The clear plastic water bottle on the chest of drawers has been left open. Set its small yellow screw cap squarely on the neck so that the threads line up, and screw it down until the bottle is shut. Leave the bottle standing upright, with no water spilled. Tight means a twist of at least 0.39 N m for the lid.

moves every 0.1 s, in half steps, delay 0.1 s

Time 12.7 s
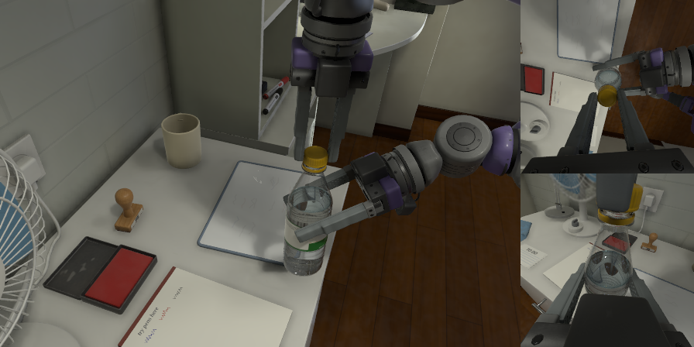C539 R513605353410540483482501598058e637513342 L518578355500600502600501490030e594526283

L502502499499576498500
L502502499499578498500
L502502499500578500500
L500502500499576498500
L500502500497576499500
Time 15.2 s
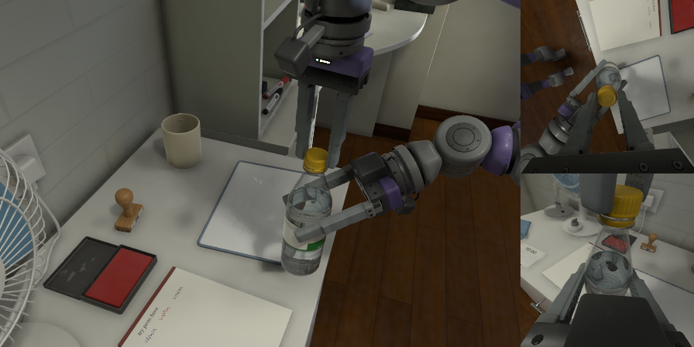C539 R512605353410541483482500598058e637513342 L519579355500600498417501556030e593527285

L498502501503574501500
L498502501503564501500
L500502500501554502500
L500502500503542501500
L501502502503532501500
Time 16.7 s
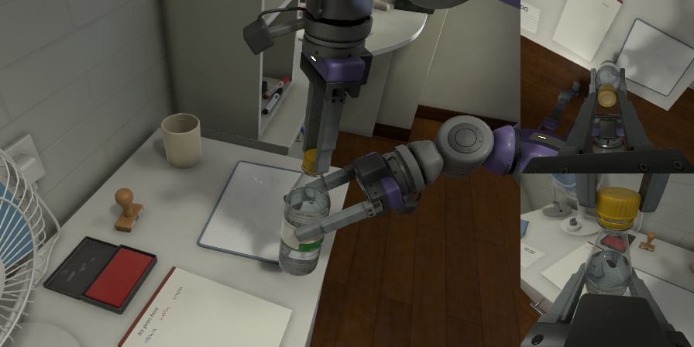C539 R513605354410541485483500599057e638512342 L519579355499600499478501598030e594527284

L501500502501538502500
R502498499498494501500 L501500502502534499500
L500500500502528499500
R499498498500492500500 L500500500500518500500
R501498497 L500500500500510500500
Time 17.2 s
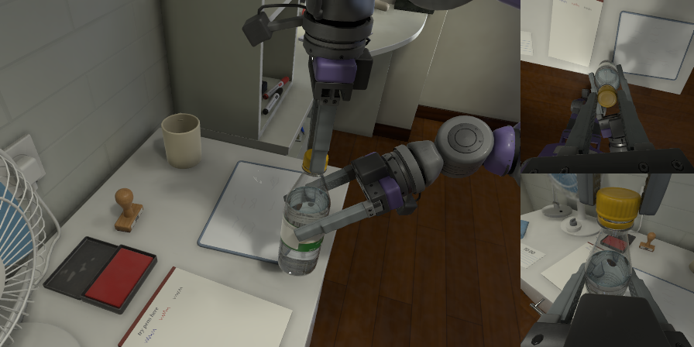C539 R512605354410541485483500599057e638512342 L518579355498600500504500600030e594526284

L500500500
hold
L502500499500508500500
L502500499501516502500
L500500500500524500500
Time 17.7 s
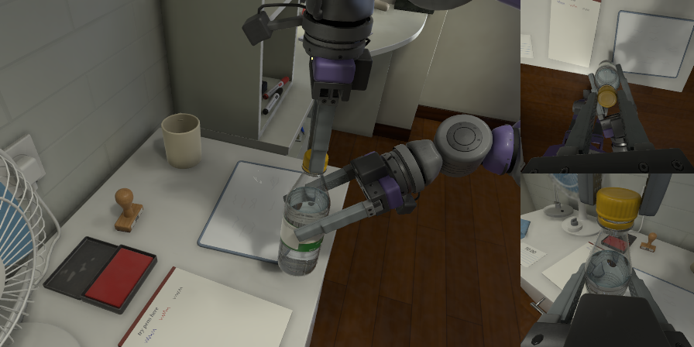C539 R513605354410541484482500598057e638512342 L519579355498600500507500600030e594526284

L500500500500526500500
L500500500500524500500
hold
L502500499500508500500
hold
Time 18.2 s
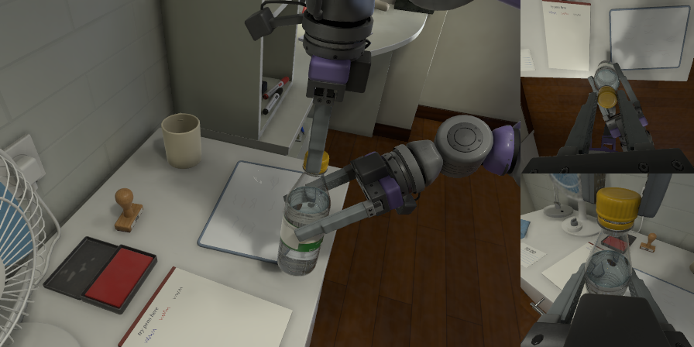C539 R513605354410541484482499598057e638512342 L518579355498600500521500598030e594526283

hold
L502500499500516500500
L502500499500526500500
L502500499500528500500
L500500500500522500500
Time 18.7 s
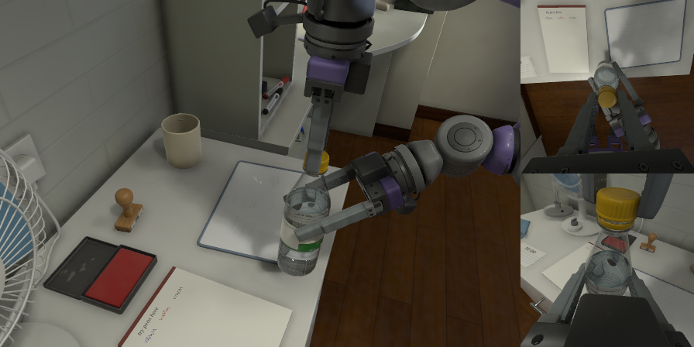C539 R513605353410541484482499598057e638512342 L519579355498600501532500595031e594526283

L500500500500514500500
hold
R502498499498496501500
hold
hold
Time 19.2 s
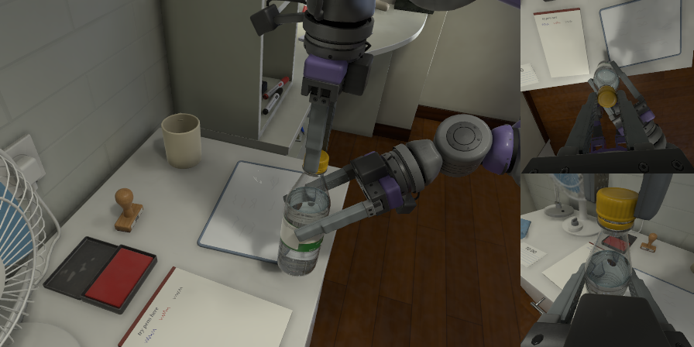C539 R513605353410541483482499598057e638512342 L519579355498600501538500592030e594526283

L499500498500518500500
L499500498500532500500
L499500498500532500500
R501498497 L502500499500528500500
L502500499500520500500
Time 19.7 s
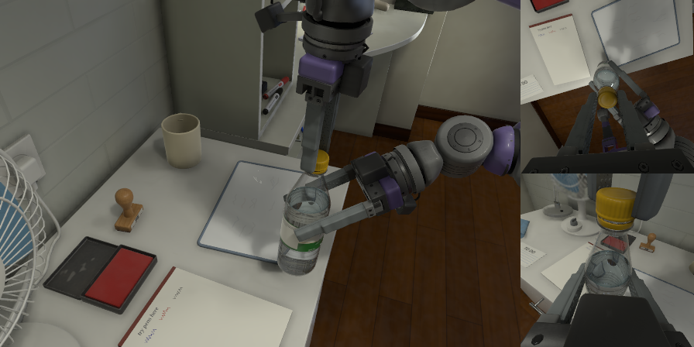C539 R513605354410541484482499598057e638512342 L518579355498600501553500585031e594526283

hold
hold
L500500500500502500519
hold
hold
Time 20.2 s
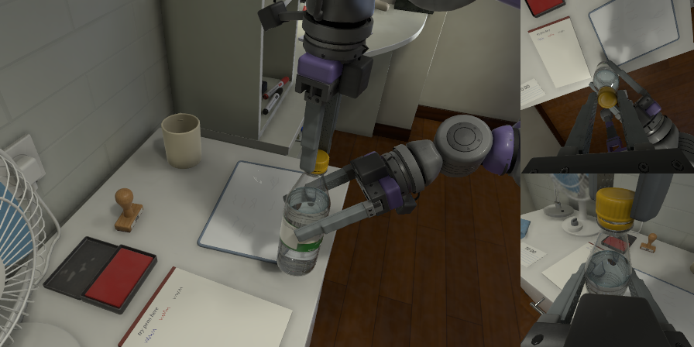C539 R512605353410541483481499598057e638512342 L518579355498600501556500583030e594526283

L502500499
hold
R500498500500502500500
L500498500
R502498499500502500500 L500488500
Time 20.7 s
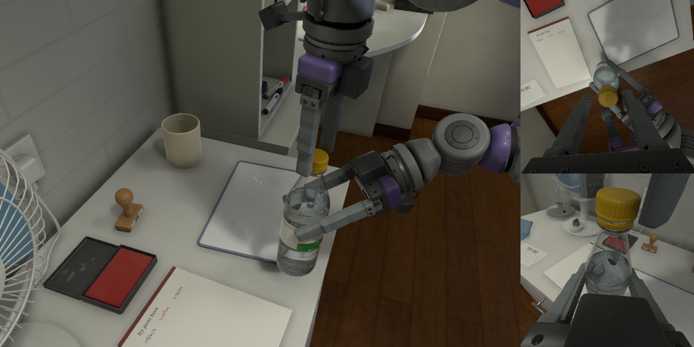C539 R512605353410541482481500598057e637513342 L519579355498600501557500582049e594526283

L503476498
L514460488
R498498501 L526450478
R493498507 L546456460
R484498515 L560468446
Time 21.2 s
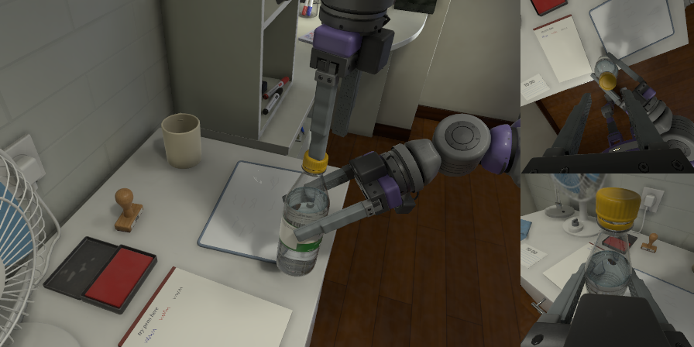C539 R512605354410541483481500598057e638513342 L523570351498600501557500582049e596524281

R469498530 L561478443
R454498542500502500500 L554482450
R438498555 L537488466
R429496566 L523492480
R425496571 L509496492
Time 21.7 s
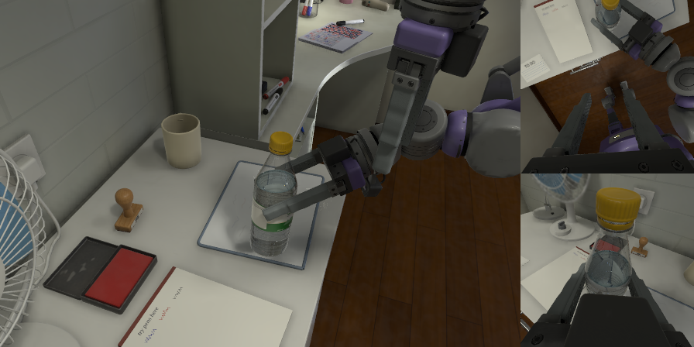C539 R500605365410541483482500598057e630516346 L536565339498600502557500582049e611513267

R425496568
R425496568 L500500500
R425496568
R425496568
R425496568
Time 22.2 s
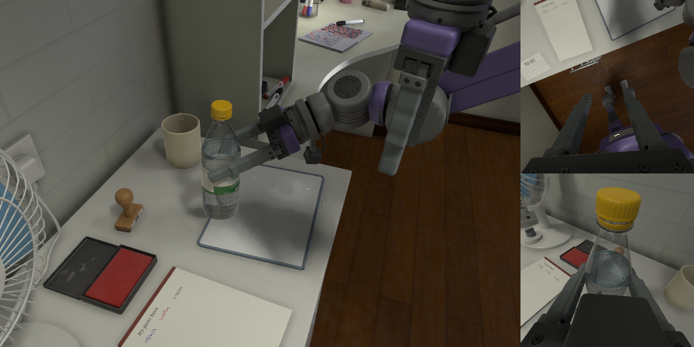C539 R478604384410541483482500598057e615526355 L537564338498600501557500582049e612513265

R425496568
R427500567
R438512558
R451526546
R470536527
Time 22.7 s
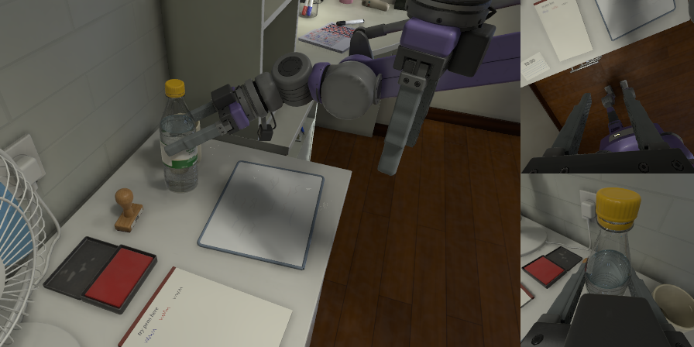C539 R459606402410541483482500598057e602544365 L537564338498600501557500582049e612513266

R488538510
R498528501
R500516500
R502506499 L502500499
R502502499
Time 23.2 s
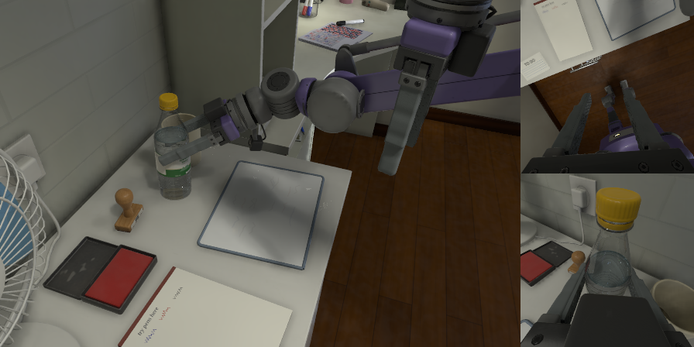C539 R456614404410541484482500598057e597552368 L537564338498600501557500582049e612513266

hold
hold
R500502500500500500523
hold
hold
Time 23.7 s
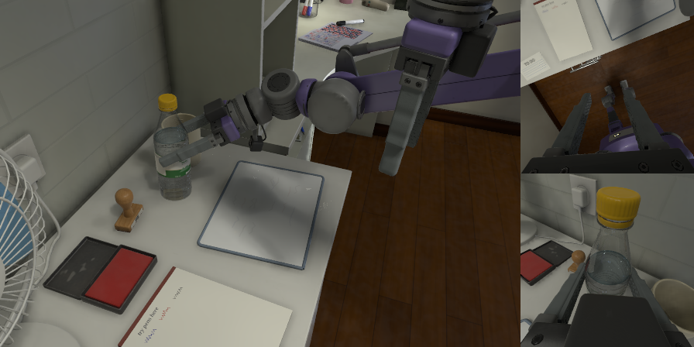C539 R456614404410541484482500598068e597552368 L537564338498600501557500582049e612513265

hold
R502498499
R508496502
R519494504
R538490506
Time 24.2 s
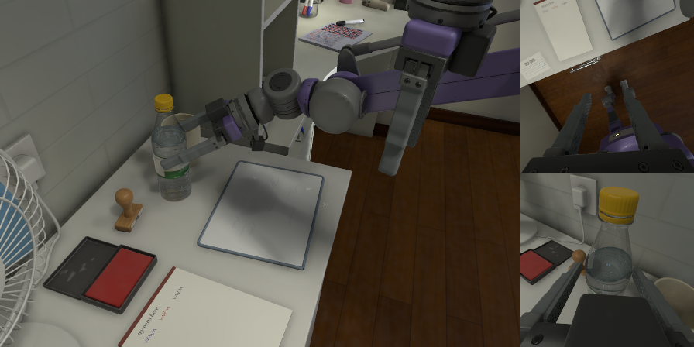C539 R457614405410541484482500598080e597552368 L537564338498600501557500582049e612513265

R554484510
R569480514
R576478514
R571480513
R560484511
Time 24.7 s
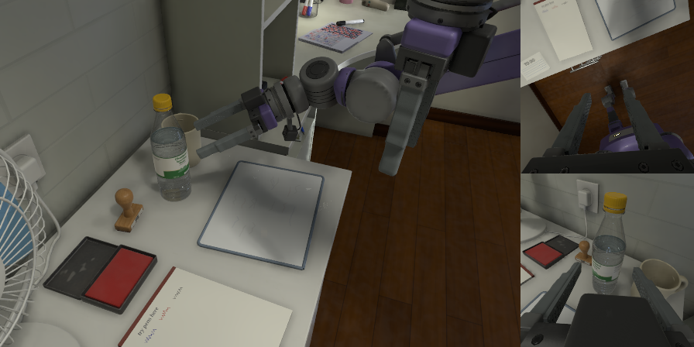C539 R474609408410540484482500598080e606540367 L537564338498600501557500582049e612513266

R542490509
R525492505
R511496502
hold
R500500500
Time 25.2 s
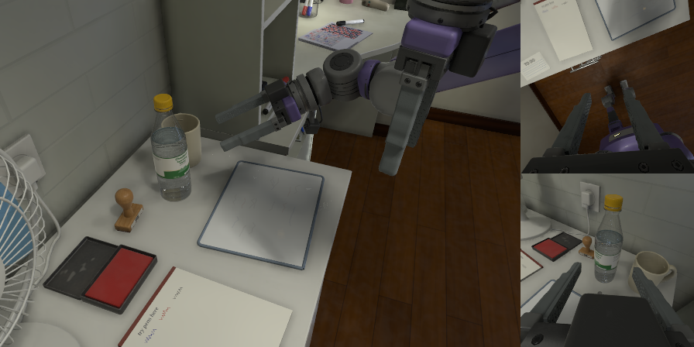C539 R483607409410540484482500598080e612533366 L537564338498600501557500582049e612513265

hold
hold
hold
hold
hold
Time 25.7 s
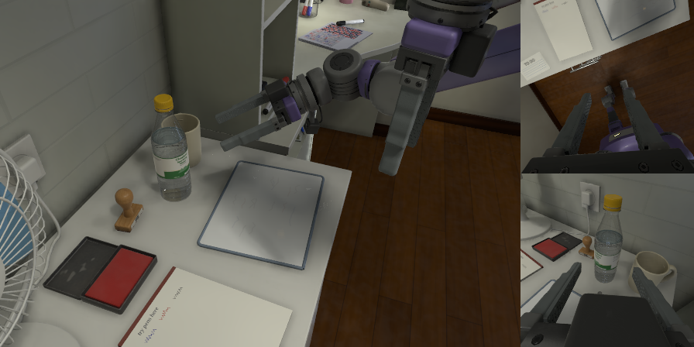C539 R483607409410541484482500598080e612533366 L537564338498600501557500582049e612513265

hold
hold
hold
hold
hold
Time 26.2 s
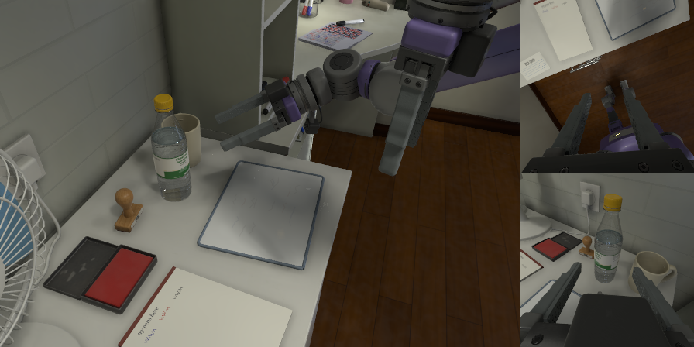C539 R483607409410541484482500598080e612533366 L537564338498600501557500582049e612513265

hold
hold
hold
hold
hold
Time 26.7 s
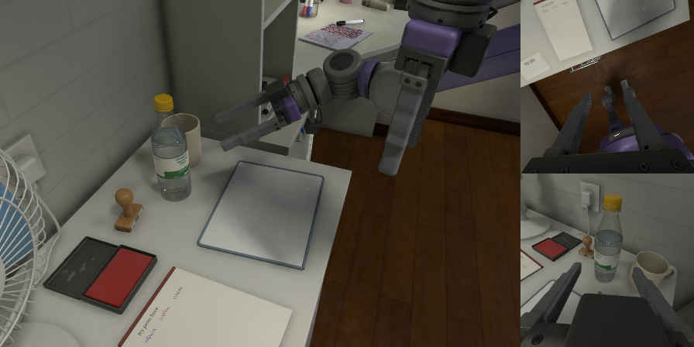C539 R483607409410541484482500598080e612533366 L537564338498600501557500582049e612513265

hold
hold
hold
hold
hold
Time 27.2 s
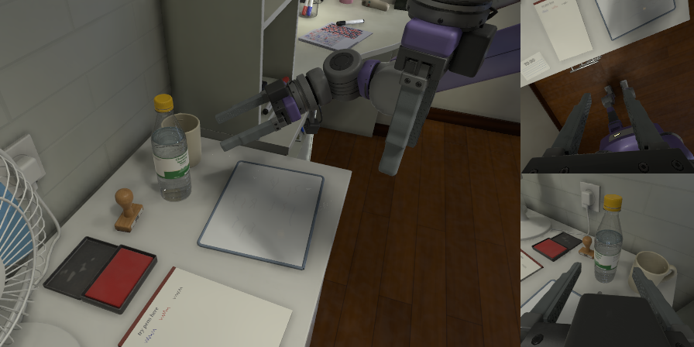C539 R483607409410541484482500598080e612533366 L537564338498600501557500582049e612513265

done
